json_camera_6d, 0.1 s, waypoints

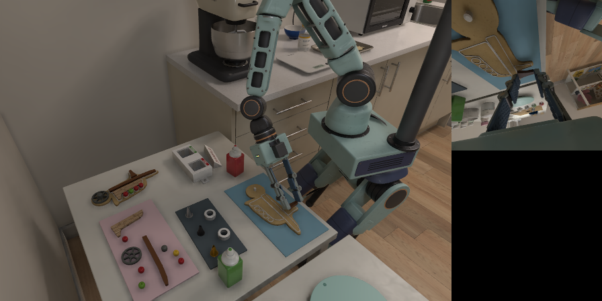R 186 137 901, 39 92 8, 83 -38 42, 36. Base. Camera 703, -1 -80 -60
{"arm": {"position": [0.186, 0.137, 0.901], "rotation": [-0.412, 0.094, 0.906, 0.825, -0.383, 0.415], "gripper": 0.036}, "base": [0.000, 0.000, 0.000]}

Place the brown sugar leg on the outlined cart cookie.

{"arm": {"position": [0.186, 0.144, 0.906], "rotation": [-0.411, 0.092, 0.907, 0.828, -0.380, 0.413], "gripper": 0.031}, "base": [0.000, 0.000, 0.000]}
